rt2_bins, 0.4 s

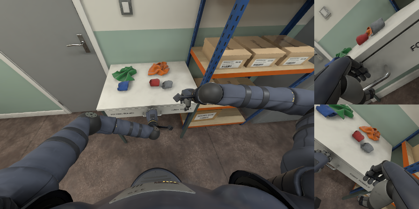R 454 -181 962, 0 0 -100, 100 5 0, 35, tips 15 22 124, 21 72 125, 4 71 125, -13 72 122, -27 74 109. L 545 -22 738, 50 0 -87, -87 0 -50, 26, tips 15 -26 124, 21 -67 126, 4 -68 125, -13 -69 122, -28 -71 109. Base. Head -5 52. Camera 125 -7 1406, 61 -5 -79, -9 -100 0

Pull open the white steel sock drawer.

0 128 128 128 128 128 128 162 128 128 128 128 128 128 128 128 128 128 128 128 128 128 128 134 128 117 128 128 126 184 128 128 128 128 128 128 128 128 128 128 128 128 128 128 128 128 128 128 128 128
